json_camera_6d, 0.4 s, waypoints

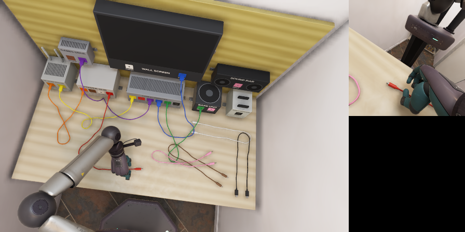R -209 249 1082, 14 31 94, 3 95 -32, 7, tips 17 32 106, 18 63 108, 6 43 74, -10 40 66, -21 39 59. Base. Camera 1158, 11 -31 -94
{"arm": {"position": [-0.209, 0.249, 1.082], "rotation": [0.990, -0.068, -0.123, 0.026, 0.948, -0.316], "gripper": 0.007, "thumb": [0.017, 0.032, 0.106], "index": [0.018, 0.063, 0.108], "middle": [0.006, 0.043, 0.074], "ring": [-0.010, 0.040, 0.066], "little": [-0.021, 0.039, 0.059]}, "base": [0.000, 0.000, 0.000]}

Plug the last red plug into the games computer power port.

{"arm": {"position": [-0.181, 0.261, 1.124], "rotation": [0.990, -0.053, -0.127, 0.011, 0.950, -0.311], "gripper": 0.007, "thumb": [0.017, 0.031, 0.106], "index": [0.018, 0.062, 0.108], "middle": [0.006, 0.043, 0.073], "ring": [-0.010, 0.040, 0.065], "little": [-0.021, 0.040, 0.059]}, "base": [0.000, 0.000, 0.000]}
